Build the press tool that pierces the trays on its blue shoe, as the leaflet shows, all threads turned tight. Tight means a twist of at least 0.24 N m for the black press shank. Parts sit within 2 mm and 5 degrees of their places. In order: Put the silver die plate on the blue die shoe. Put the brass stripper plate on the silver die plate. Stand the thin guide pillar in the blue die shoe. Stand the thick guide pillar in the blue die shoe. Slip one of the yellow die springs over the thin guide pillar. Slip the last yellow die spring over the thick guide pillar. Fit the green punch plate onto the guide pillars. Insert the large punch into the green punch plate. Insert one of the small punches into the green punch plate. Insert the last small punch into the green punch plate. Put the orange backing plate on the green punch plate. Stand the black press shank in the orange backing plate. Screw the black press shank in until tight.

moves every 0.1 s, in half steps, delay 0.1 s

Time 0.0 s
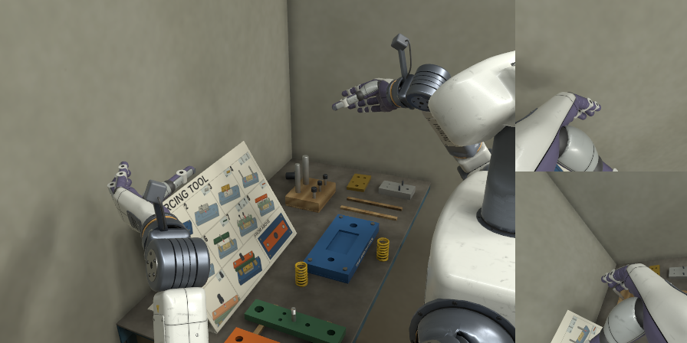C527 R544599530411537528534512593096t515488623i521606624m504606625r487607622l472604602e624643514 L452594443522487597597498477096t515512623i521394624m504394625r487393622l472396602e474665339

hold
R500506500 L500506500
R500520500e500520500 L500520500e500518500
R500536500e500536500 L500538500e500536500
R500550500e498550499 L499550502e503548499
R499550502e499552497 L499550502e504548497
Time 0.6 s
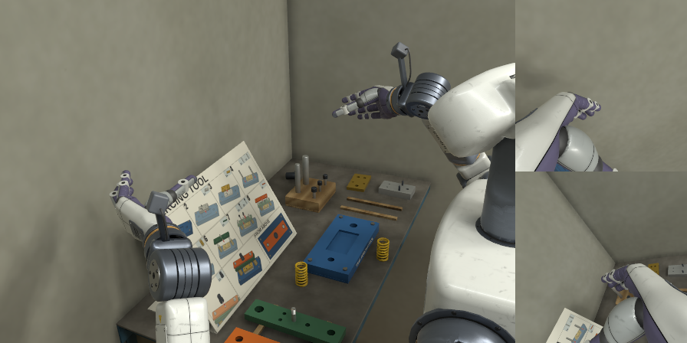C527 R544605530411537528534512593096t515488623i521606624m504606625r487607622l472604602e624650514 L452601443522487597597498477096t515512623i521394624m504394625r487393622l472396602e475671338

R500548500e499550497 L500548500e503546499
R500540500e501540503 L501540498e499542502
R500524500e503520506 L500524500e493530505
L500508500
L500500500
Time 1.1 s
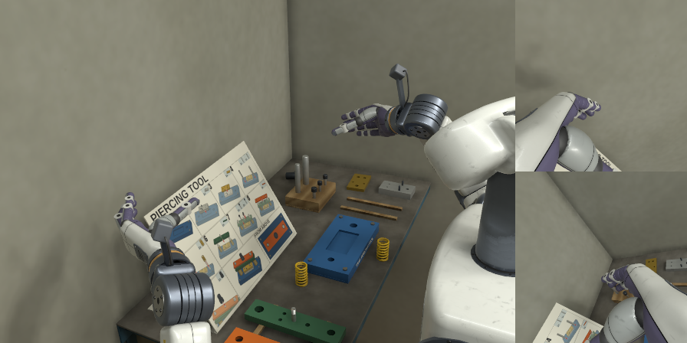C527 R544614530411537528534512593096t515488623i521606624m504606625r487607622l472604602e624658515 L452609443522487597597498477096t515512623i521394624m504394625r487393622l472396602e474680339

hold
hold
R500502500
hold
Rr500499500
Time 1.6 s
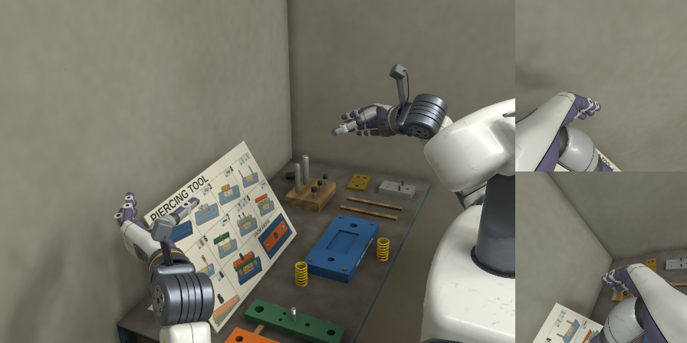C527 R544614530411537528534512593096t515488623i521606624m504606625r487607622l472604602e624658515 L452609443522487597597498477096t515512623i521394624m504394625r487393622l472396602e474680339

Ri501500500m501500500r500480501l501492504
Ri502500500m502500500r501448487l503463506
Ri502500500r502437457l507439486
Rr502458447l506447460
Rr502486461l505473456
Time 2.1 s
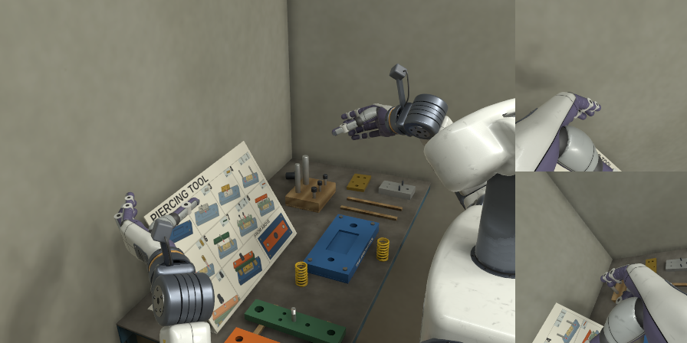C527 R544614530411537528534512593096t515488623i523606624m506606625r489540576l479539579e624658514 L452609443522487597597498477096t515512623i521394624m504394625r487393622l472396602e474680339

Rr501499487l501496474
Rr500500498l500500491
Rt499495498i499509496m498508499r500501497l500500495
Rr500501497l500500497
hold
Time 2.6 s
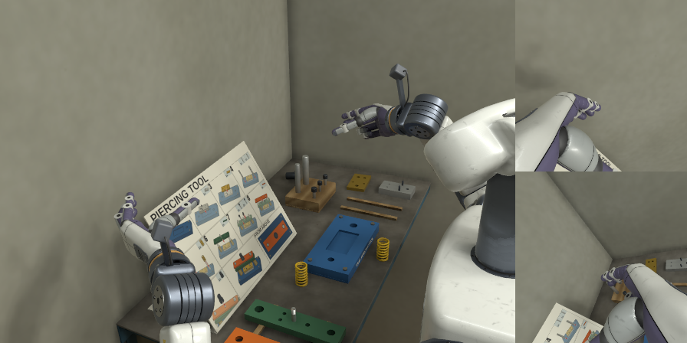C527 R544614530411537528534512593096t515484622i522612621m504612625r490540567l479538561e624658515 L452609443522487597597498477096t515512623i521394624m504394625r487393622l472396602e474680339

Rm500502499
hold
Rm500501500
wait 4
R505506507499496497500
R511512517498490492500
R523524533496482486500
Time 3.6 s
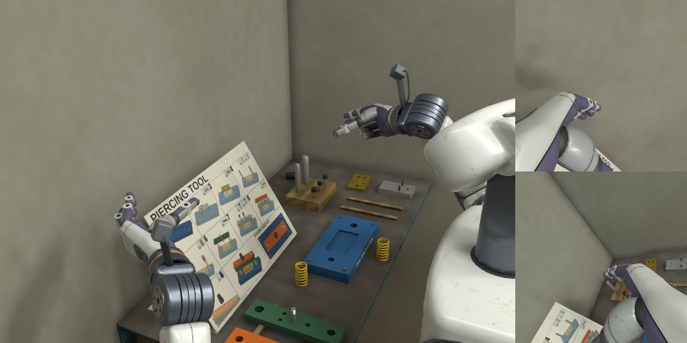C527 R545615532412540524530512595096t514483621i522614620m504615624r490540567l479539561e624661513 L452609443522487597597498477096t515512623i521394624m504394625r487393622l472396602e474680339

R531532544496476482500
R538540552496472477500
R539542553497472476500
R538542555498470474500
R538542555500470475500
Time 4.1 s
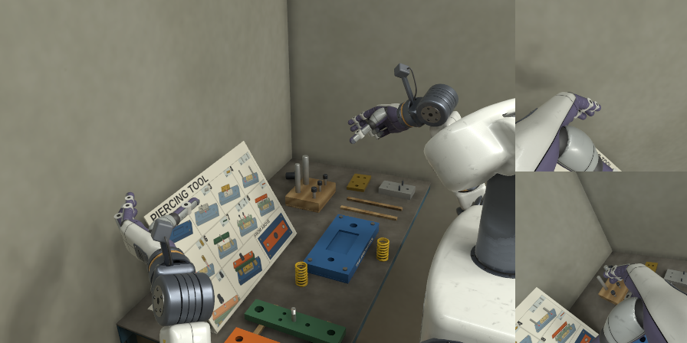C527 R554625544417556503510511599096t514483621i522614620m504615624r490540567l479539561e624672508 L452609443522487597597498477096t515512623i521394624m504394625r487393622l472396602e474680339

R538540555502470476500
R538544555503470474500
R537542554504470475500
R537542554504470475500
R538540552506470476500
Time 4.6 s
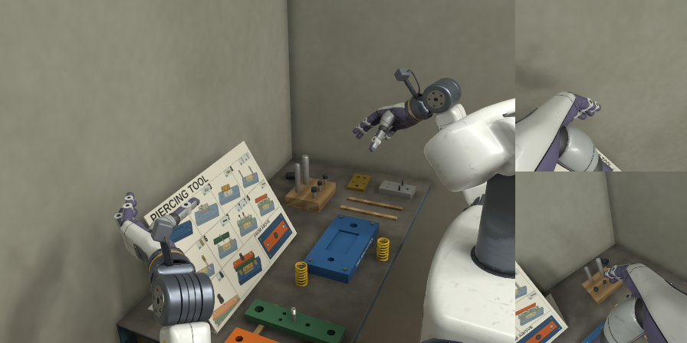C527 R565638558435574482483509598096t514483621i522614620m504615624r490541567l479539561e628671507 L452609443522487597597498477096t515512623i521394624m504394625r487393622l472396602e474680339

R536542551509470475500
R536542551511470476500
R536542551512470477500
R536544551512470477500
R536544551512470477500
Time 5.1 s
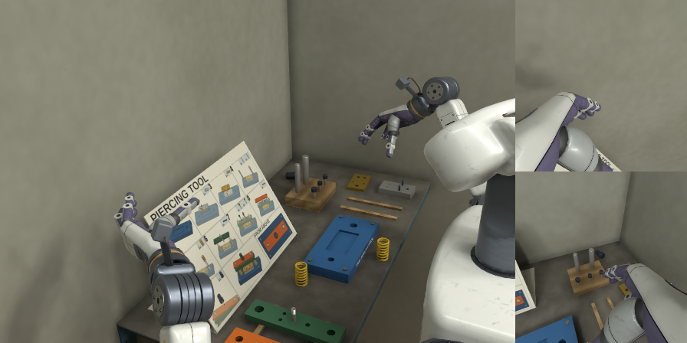C527 R576649571458587474458507591096t514483621i522614620m504615624r490541567l479539561e632664509 L452609443522487597597498477096t515512623i521394624m504394625r487393622l472396602e474680339

R536544551514470478500
R537544550516470479500
R537544550517470482500
R537542550519470483500
R537544550519470483500
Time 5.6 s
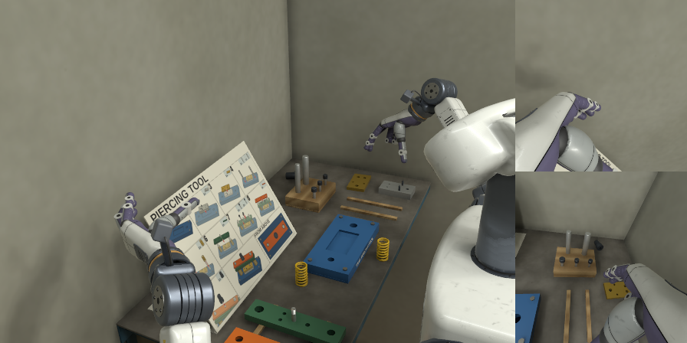C527 R586661584480596479436504577096t514483621i522614620m504615624r490541567l479539561e633657511 L452609443522487597597498477096t515512623i521394624m504394625r487393622l472396602e474680339

R537544550520470484500
R537544550522470485500
R536544547522470485500e503474506
R537542545521470486500
R534538542520474488500
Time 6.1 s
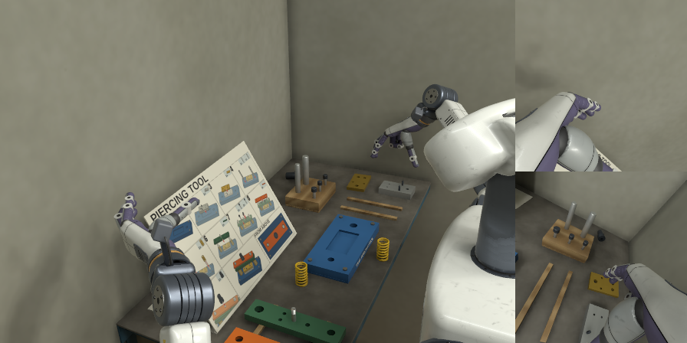C527 R596672597497600493418501558096t514483621i522614620m504615624r490541567l479539561e634650513 L452609443522487597597498477096t515512623i521394624m504394625r487393622l472396602e474680339

R526528532517480493500
R515520522512486495500
R508510511
hold
hold
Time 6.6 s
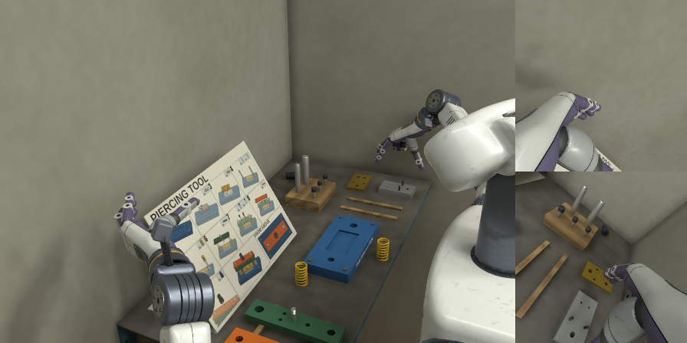C527 R599676601500600500414500551096t514483621i522614620m504615624r490541567l479539561e633648514 L452609443522487597597498477096t515512623i521394624m504394625r487393622l472396602e474680339

hold
R500510504
R501524507
R501546510
R501566510
R501576507
